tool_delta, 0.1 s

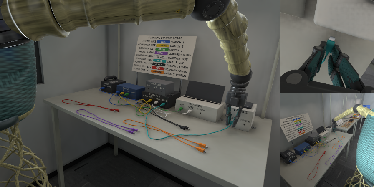R 461 350 806, -1 100 -1, 79 0 -61, 16. Base. Camera 1188, 1 27 96, 100 -4 0

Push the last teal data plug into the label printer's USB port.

R503499508500501500484
